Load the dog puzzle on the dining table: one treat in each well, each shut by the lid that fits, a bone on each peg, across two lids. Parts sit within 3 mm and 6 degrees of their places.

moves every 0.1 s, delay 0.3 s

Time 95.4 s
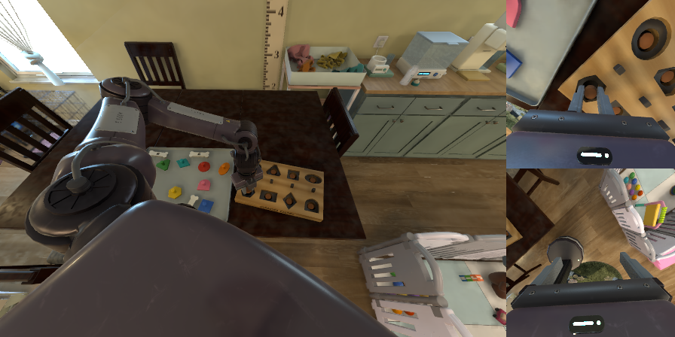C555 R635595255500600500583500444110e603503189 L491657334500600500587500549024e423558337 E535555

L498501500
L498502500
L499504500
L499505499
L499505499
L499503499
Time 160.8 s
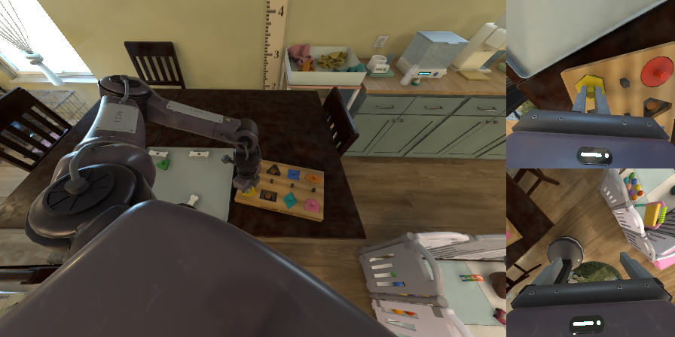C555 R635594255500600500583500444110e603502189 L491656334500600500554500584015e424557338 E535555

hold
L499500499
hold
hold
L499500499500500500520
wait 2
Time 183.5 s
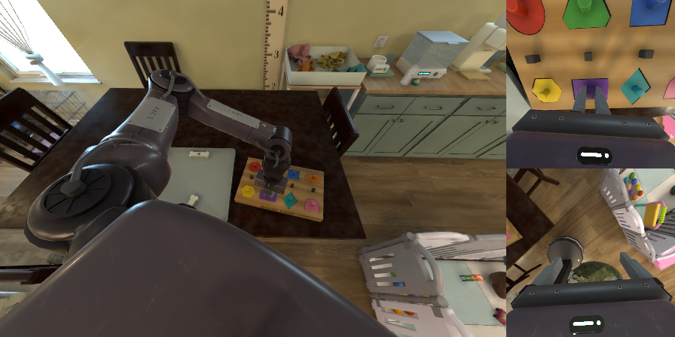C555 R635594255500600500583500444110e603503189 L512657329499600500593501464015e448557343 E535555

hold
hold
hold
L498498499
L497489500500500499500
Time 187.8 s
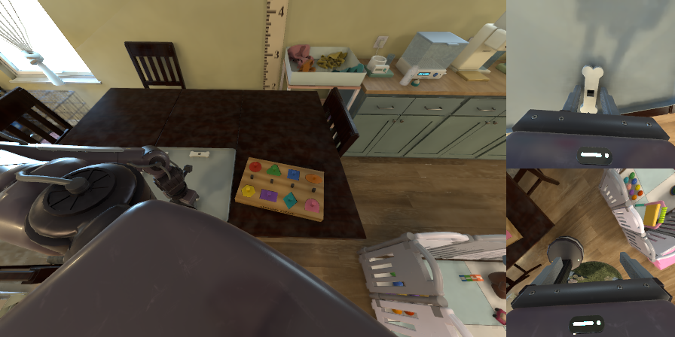C555 R635595255500600500583500444110e604503190 L432665319500600500595500468037e381549289 E535555

hold
L500497499
L500486499501500500495
L502474499
L510466503500500500500
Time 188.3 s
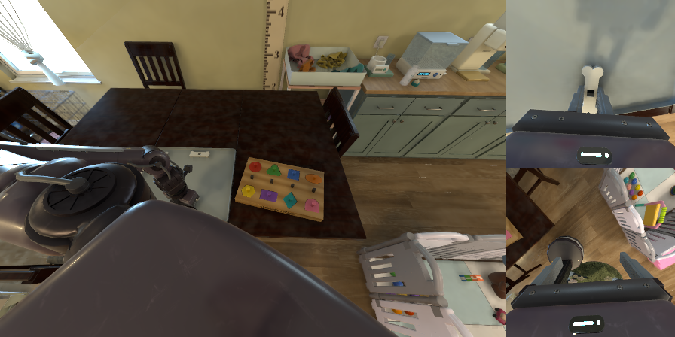C555 R635595255500600500583500444110e604503190 L432665319500600500595500468024e381549289 E535555

L521464508
L535472513500499500500
L545484517
L551493518499499500500
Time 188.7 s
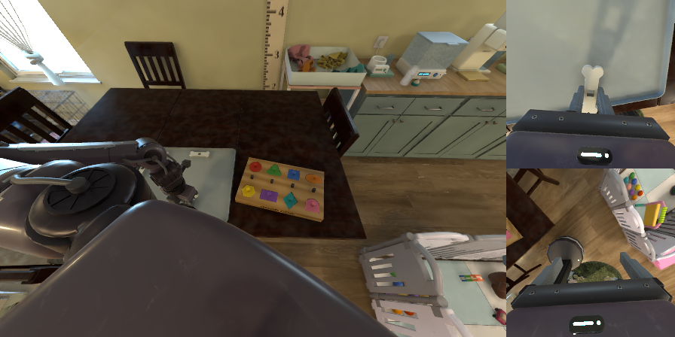C555 R635595255500600500583500444110e604503190 L435653321500600501595500468024e381548287 E535555

L552498516
L552499514500499500500
L552499512501498500500
L552499510e549502546
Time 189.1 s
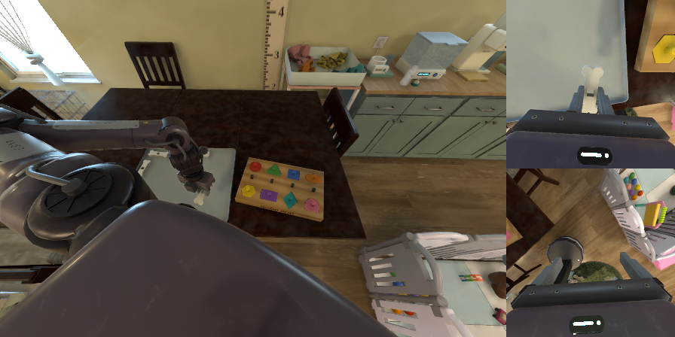C555 R635595255500600500583500444110e604503190 L455647328500600500595500469024e392551311 E535555

L552499509e551501539
L553499509500499499500e553500533
L554500506
L554499506501499499500
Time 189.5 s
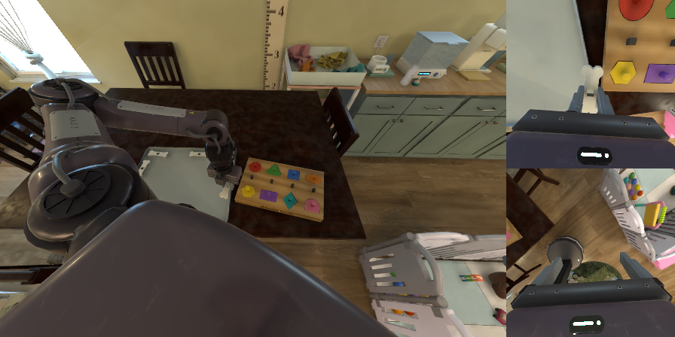C555 R635595255500600500583500444110e603503189 L480647335499600500596501471024e412552332 E535555

L553499503501499500500
L553499501500499500500
L553499500500499499500e559492508
L553499499500499499500
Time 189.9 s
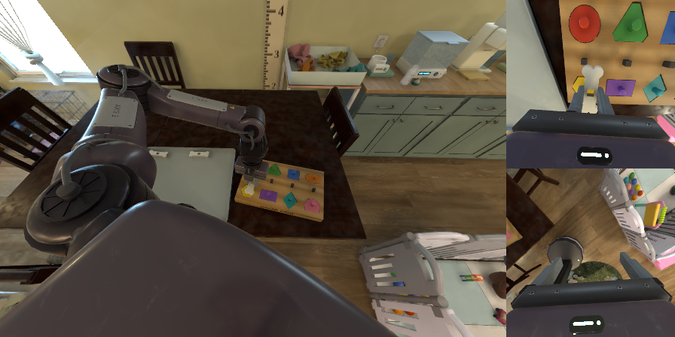C555 R635594255500600500583500444110e603503189 L504647337500600500596500473024e435553342 E535555

L553498498
L553499495500499500500
L552499495e556494489
L549500494501499499500e553492486
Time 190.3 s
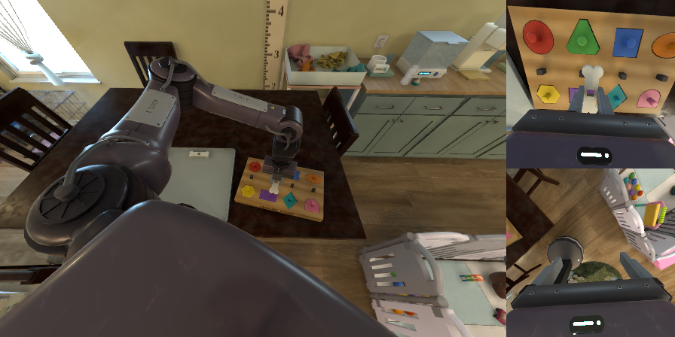C555 R635594255500600500583500444110e603503189 L525647338500600500597500474024e459551344 E535555

L545500494501498499500
L536504493
L525507494
L514507497
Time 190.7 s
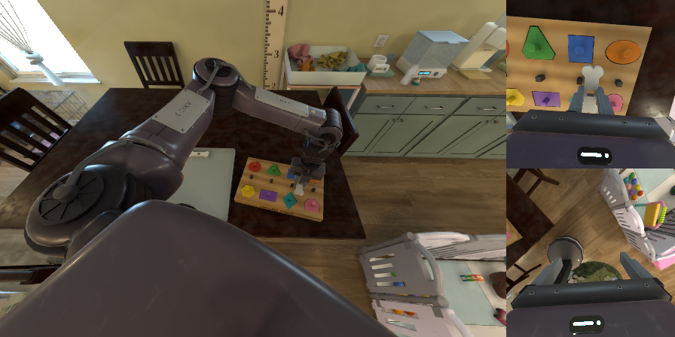C555 R635595255500600500583500444110e602503189 L548647336500600500597500475024e482550338 E535555

L505506499
L500504500
hold
hold
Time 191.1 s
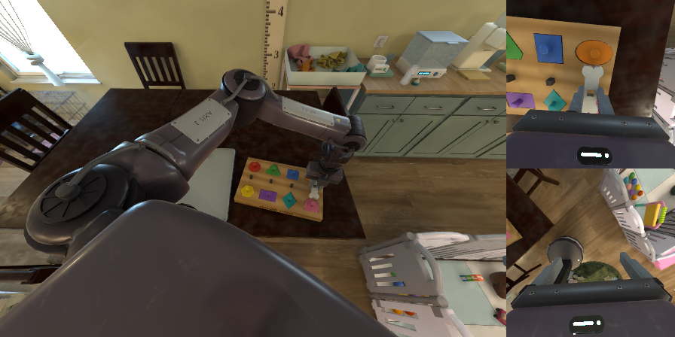C555 R634595255500600500583500444110e602503189 L558650334500600500597500476024e489553334 E535555

hold
hold
hold
L497499500500499500500
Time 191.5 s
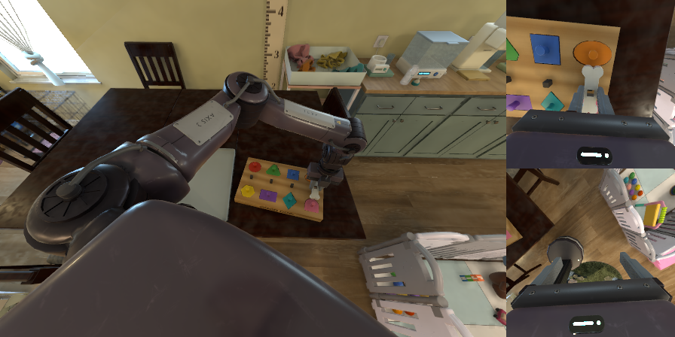C555 R634595255500600500583500444110e602503189 L559651334500600500597500476024e490554334 E535555

hold
L497499500
hold
hold
hold
